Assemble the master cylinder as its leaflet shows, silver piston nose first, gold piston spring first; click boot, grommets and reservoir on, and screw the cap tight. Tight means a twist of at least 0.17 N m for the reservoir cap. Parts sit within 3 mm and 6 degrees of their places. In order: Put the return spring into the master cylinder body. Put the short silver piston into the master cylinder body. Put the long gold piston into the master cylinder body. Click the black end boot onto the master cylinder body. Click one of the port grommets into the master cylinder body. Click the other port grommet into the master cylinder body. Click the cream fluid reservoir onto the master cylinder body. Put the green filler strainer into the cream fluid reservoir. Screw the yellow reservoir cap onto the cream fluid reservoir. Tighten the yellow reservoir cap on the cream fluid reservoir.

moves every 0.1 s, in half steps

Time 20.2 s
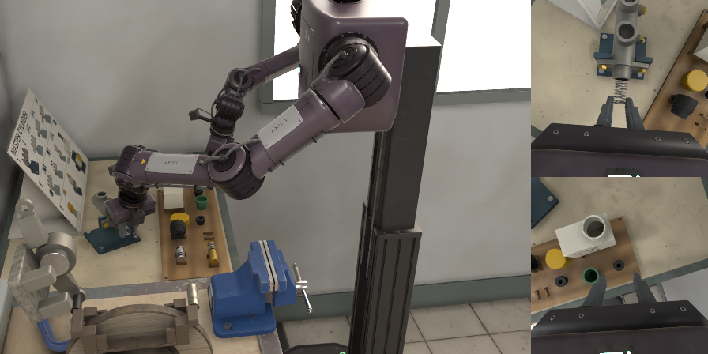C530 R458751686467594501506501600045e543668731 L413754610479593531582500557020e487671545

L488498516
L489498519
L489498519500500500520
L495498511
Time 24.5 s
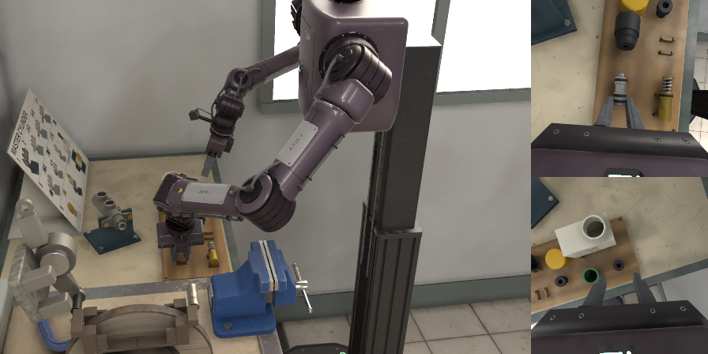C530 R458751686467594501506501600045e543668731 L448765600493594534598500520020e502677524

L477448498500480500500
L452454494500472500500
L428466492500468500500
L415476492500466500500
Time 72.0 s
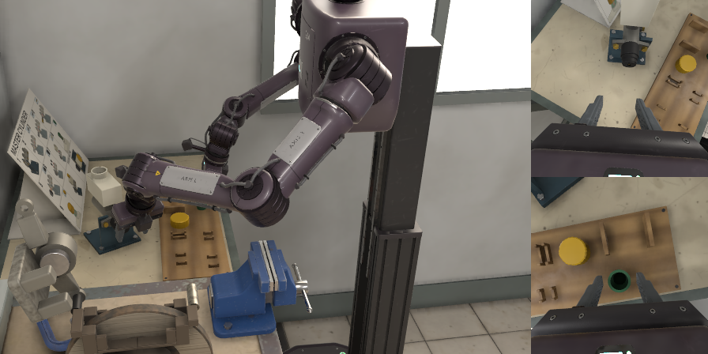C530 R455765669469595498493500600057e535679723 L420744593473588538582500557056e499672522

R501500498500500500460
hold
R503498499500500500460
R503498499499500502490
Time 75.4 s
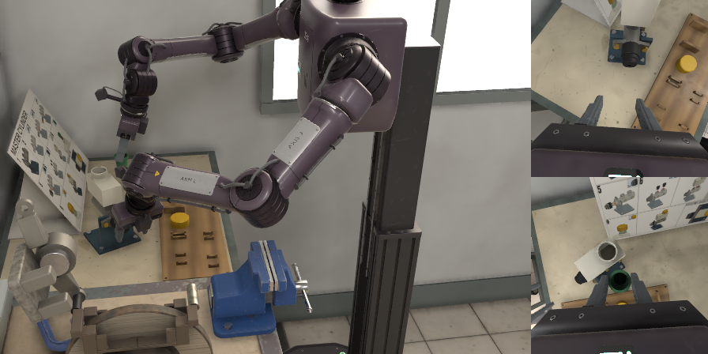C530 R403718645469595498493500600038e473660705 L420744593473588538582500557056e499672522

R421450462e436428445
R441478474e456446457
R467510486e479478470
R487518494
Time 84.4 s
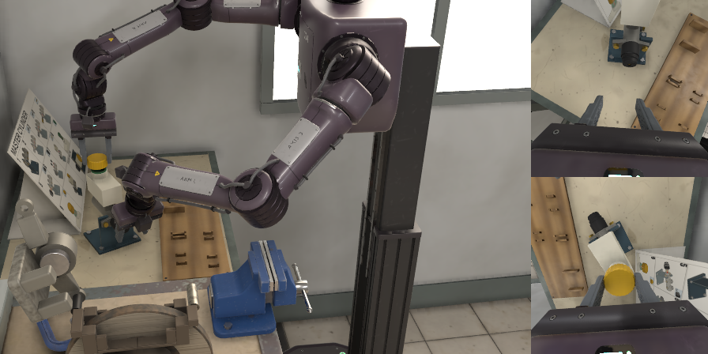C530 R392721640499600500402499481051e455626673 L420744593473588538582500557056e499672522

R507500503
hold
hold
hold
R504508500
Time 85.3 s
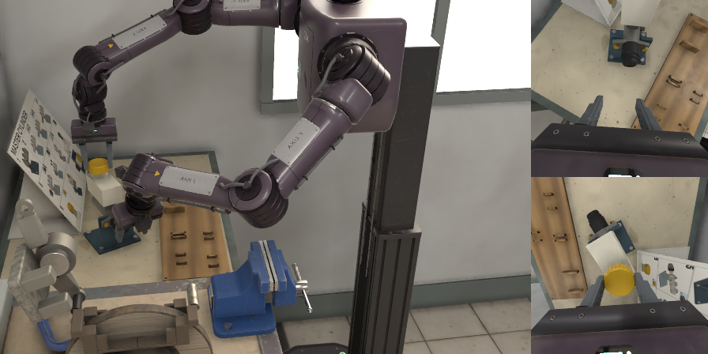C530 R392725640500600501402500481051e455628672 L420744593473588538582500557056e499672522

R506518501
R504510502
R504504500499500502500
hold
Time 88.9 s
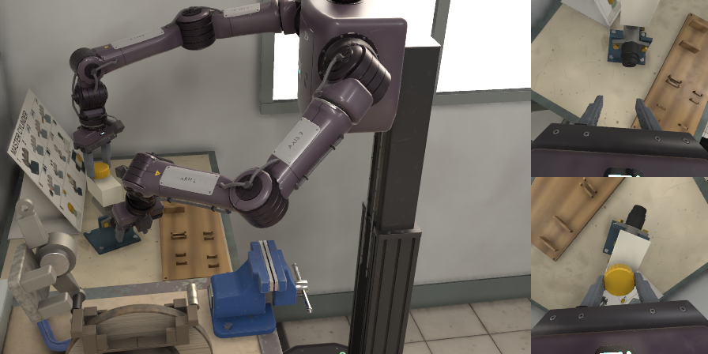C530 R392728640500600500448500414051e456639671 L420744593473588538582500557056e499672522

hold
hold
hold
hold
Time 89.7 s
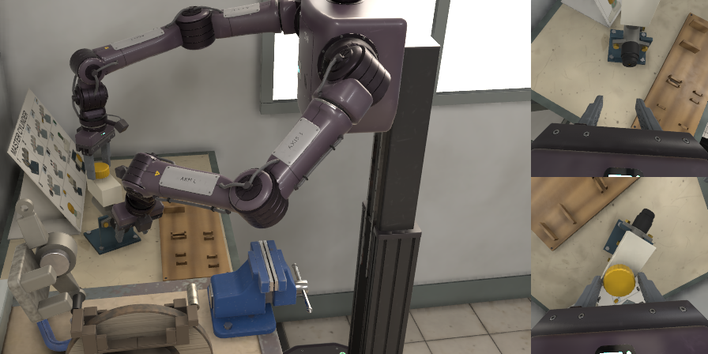C530 R392728640500600501473501404063e456638671 L420744593473588538582500557056e499672522

R504496502500406500500
R505498503500398500500
R508500502500396500500
R505498503500398500500e499482488
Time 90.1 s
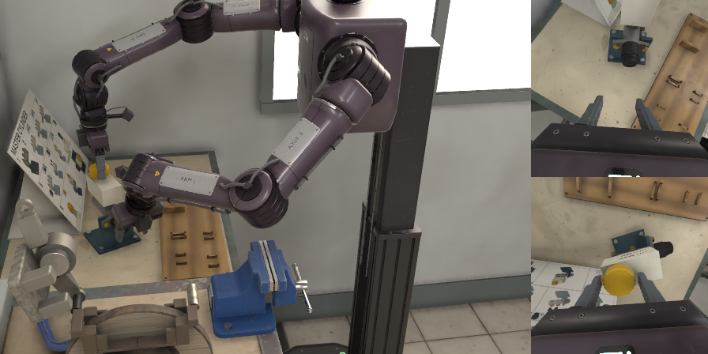C530 R392728640500600500549500413063e456634672 L420744593473588538582500557056e499672522

R505498503500398500500
R504496500502398501500
R504498500502398501500
R504498500501398498500
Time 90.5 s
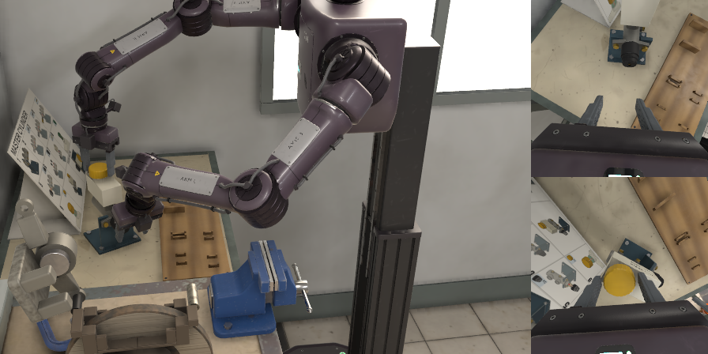C530 R392728640500600500596500474063e455629671 L420744593473588538582500557056e499672522

R505498503501396498500e498498481
R505498503500398500500e500506491
R504498502500398500500
R504498502502396501500e500506487
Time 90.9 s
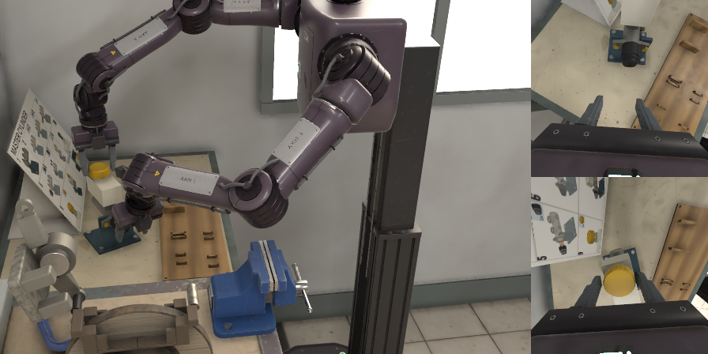C530 R392728640500600500586500551063e455627670 L420744593473588538582500557056e499672522

R504498500502396501500e501512489
R506500501500398500500e500508491
R504498502500398500500e501506489
R504498502500398500500e499510488
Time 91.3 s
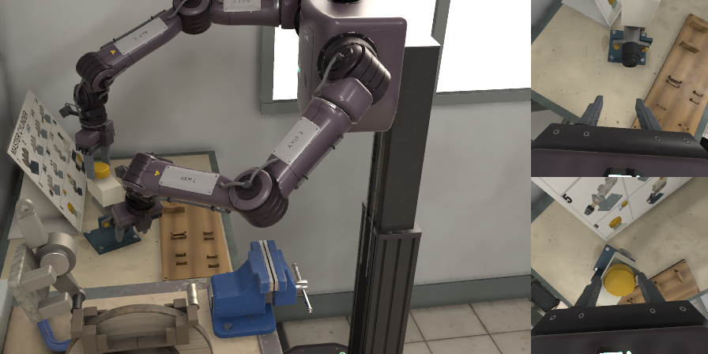C530 R392728640500600500525500597063e455627671 L420744593473588538582500557056e499672522

R506500501500396500500
R504498502500396500500e497506488
R504496502502400501500e500508487
R506498501502416501500e499508488
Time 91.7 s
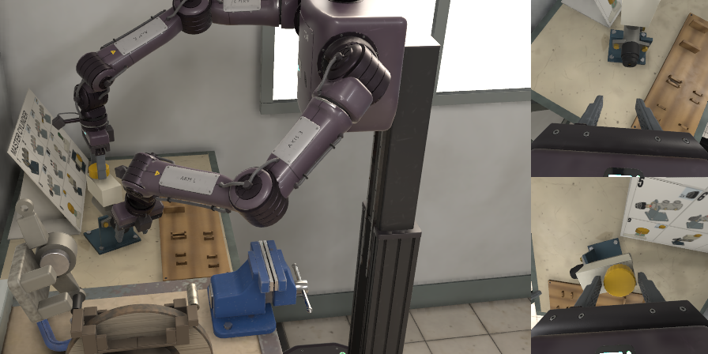C530 R392728640499600500450499587063e455627671 L420744593473588538582500557056e499672522

R504498500500436500500
R506500501501464498500
R504498502500488500500
hold
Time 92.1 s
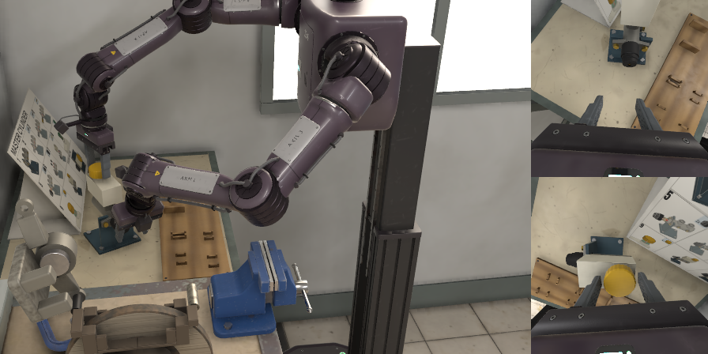C530 R392728640500600500431499573063e455627670 L420744593473588538582500557056e499671522

R505498503500500500460
R506498501500500500460
R504498500500500500460
hold
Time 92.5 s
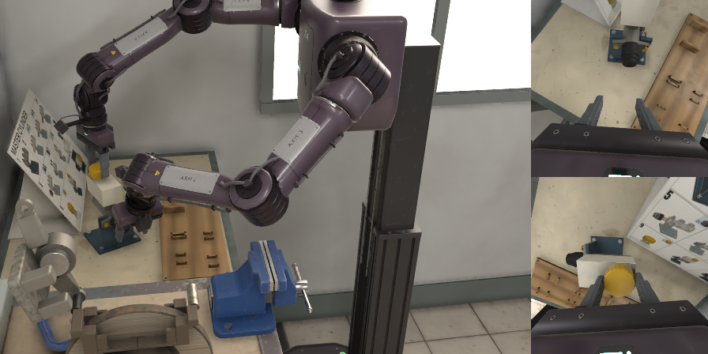C530 R392728640500600500431500573051e455627670 L420744593473588538582500557056e499671522

R504498500500500500490
R504498500500500500490
R504498500500500500490
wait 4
R504498502500526500500
R504498502500554500500
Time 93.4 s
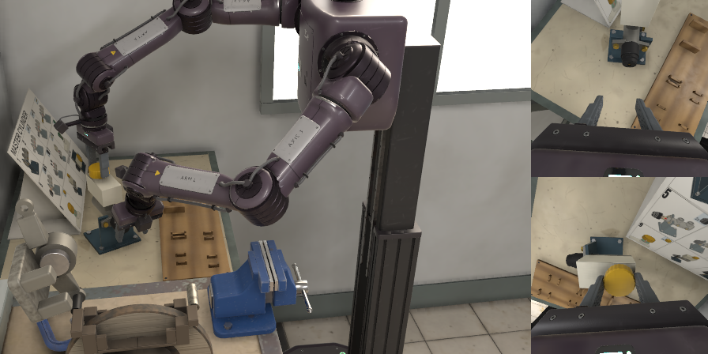C530 R392728640500600500437500578051e455627670 L420744593473588538582500557056e499671522

R504498502499578502500
R504498502499592502500
R504498502500598500500
R504498502499600502500
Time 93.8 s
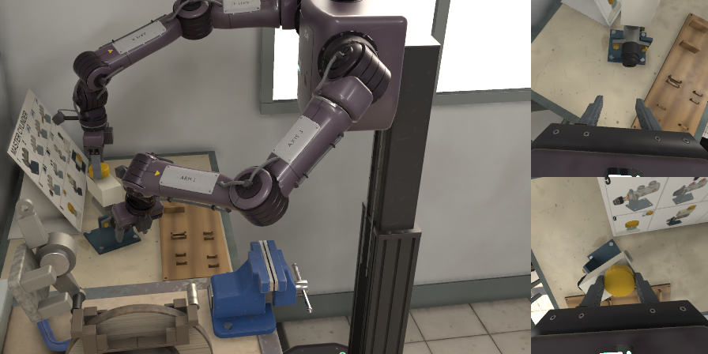C530 R392728640500600501498499600051e456632670 L420744593473588538582500557056e499671522

R504498500499600502500
R504498500499600502500
R504498500499600502500
R506498501499600502500
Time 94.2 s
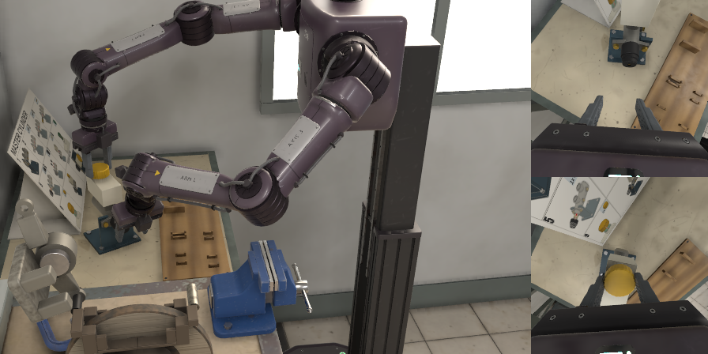C530 R392728640500600501568499573051e456635670 L420744593473588538582500557056e499671522

R506498501499600502500
R506498501499598502500
R506498501498598504500
R504498500498600504500
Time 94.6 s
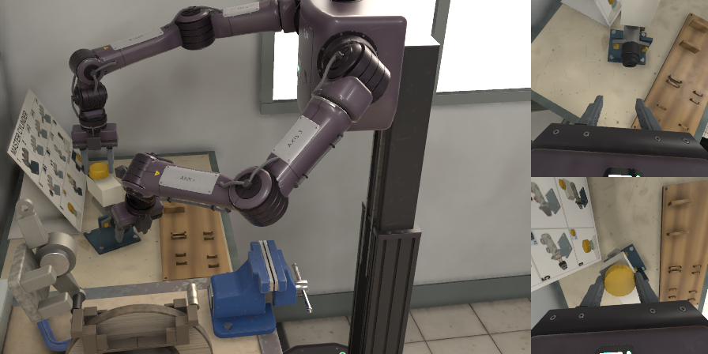C530 R392728640501600501600499505051e457639670 L420744593473588538582500557056e499671522

R504498500498600504500
R504498500498598504500
R504498500500598504500
R504498500501600503500
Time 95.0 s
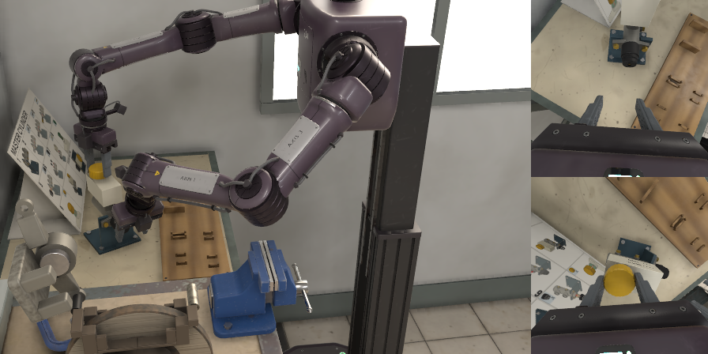C530 R392728640501600500576500435051e457641670 L420744593473588538582500557056e499671522

R504498500501600503500
R504498500501596503500
R504498500501582503500
R506498501501568503500
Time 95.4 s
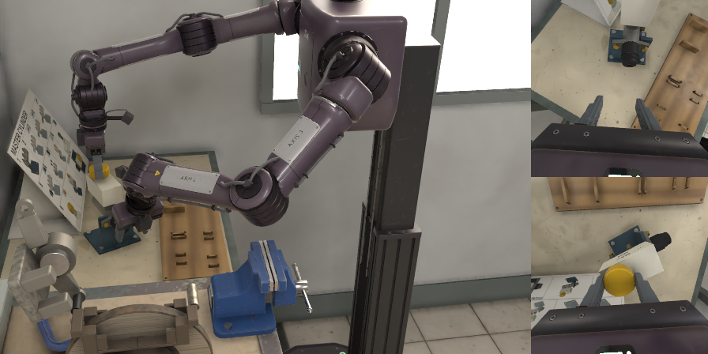C530 R392728640500600500515500401051e458643670 L420744593473588538582500557056e499671522

R505498503501564503500
R505498503502560501500
R506498501502540501500
hold
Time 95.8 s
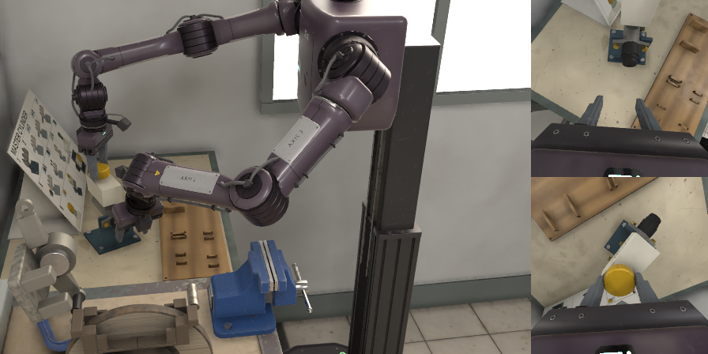C530 R392728640500600500478500402051e458644671 L420744593473588538582500557056e499671522

hold
hold
R504498500500508500515
hold
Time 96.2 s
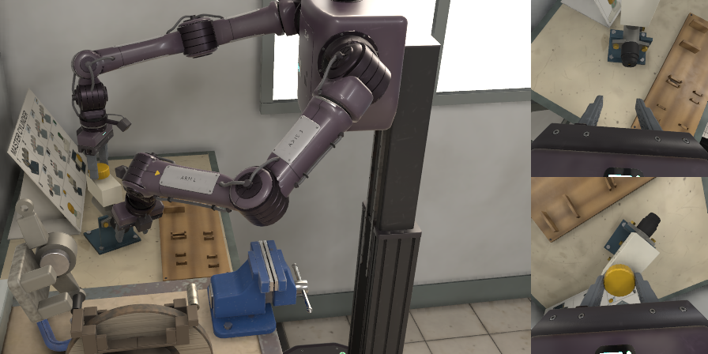C530 R392728640500600500478500402050e458644671 L420744593473588538582500557056e499671522

hold
hold
R506498501
hold
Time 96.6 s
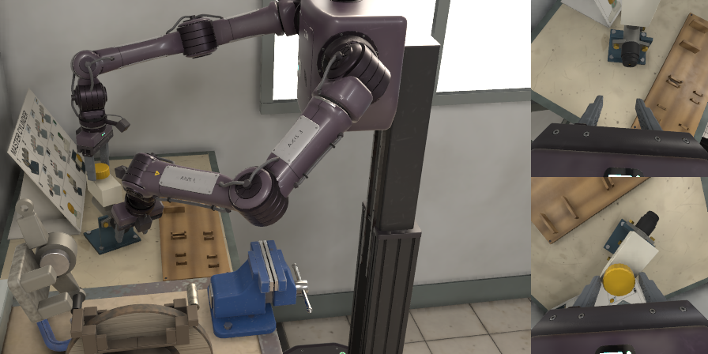C530 R392729640500600501475500403066e458644670 L420744593473588538582500557056e499671522

R508494502
R508478502
R508458502e495474506
R516450503499500502500e492456531
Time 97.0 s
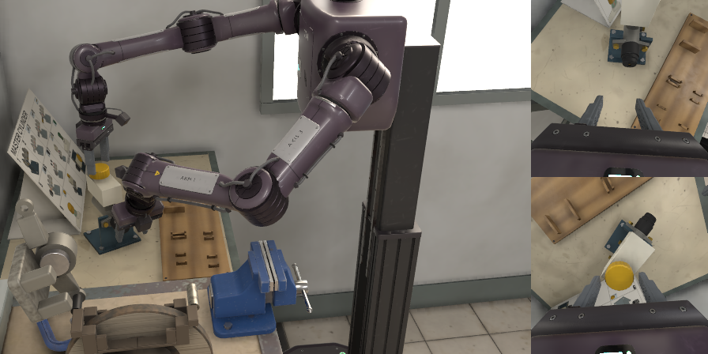C530 R392723640499600500474500403066e457642673 L420744593473588538582500557056e499671522

R532454507e495454551
R548460512e500460555
R566466514e508466566
R581474517e515468571
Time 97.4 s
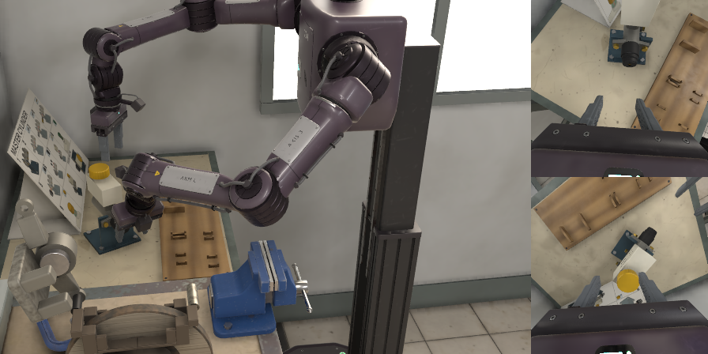C530 R404715643499600501474500403066e458633688 L420744593473588538582500557056e499671522

R583480518e518466564
R575482514e514466549
R557484510e511470532
R538488505e507480517
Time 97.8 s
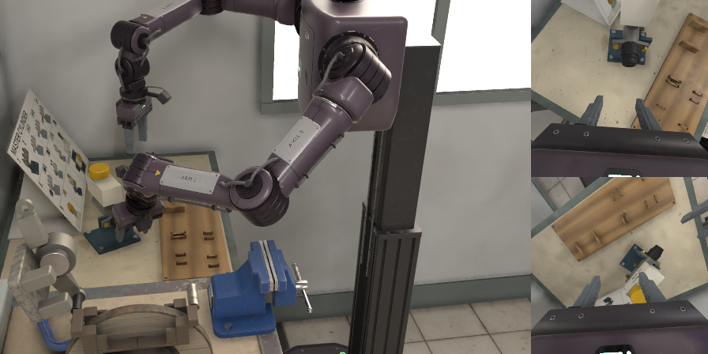C530 R418711646499600500474500403066e462625702 L420744593473588538582500557056e499672522

R520494501e500490504
R506498501501500498500e496498494
Re495498493
hold
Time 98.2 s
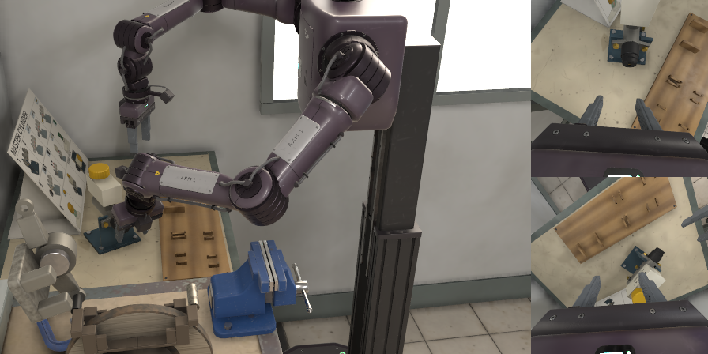C530 R419711646500600501474501403066e463624703 L420744593473588538582500557056e499671522

R503498499
hold
hold
hold
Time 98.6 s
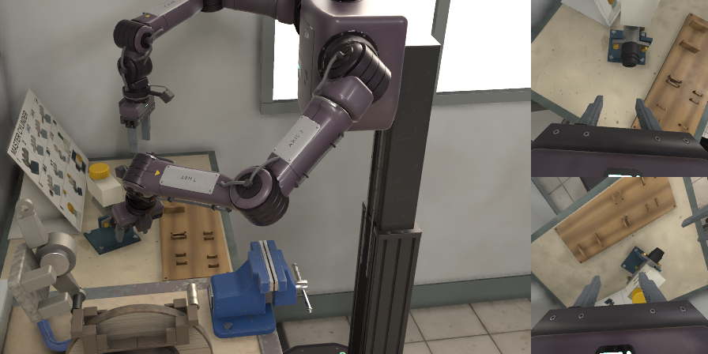C530 R419711646500600501474501403066e463624703 L420744593473588538582500557056e499671522

hold
hold
R503498499
hold
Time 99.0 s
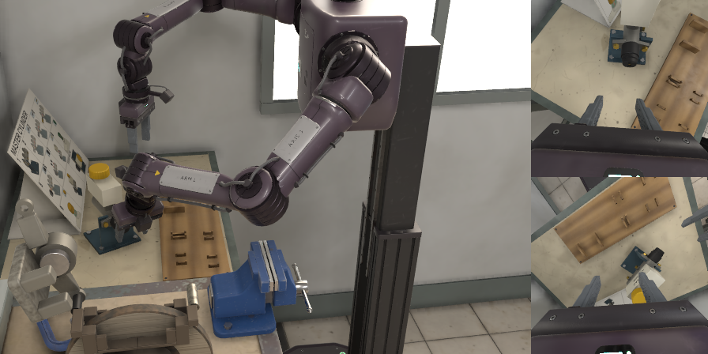C530 R419711646500600501474501403066e463624703 L420744593473588538582500557056e499671522

done
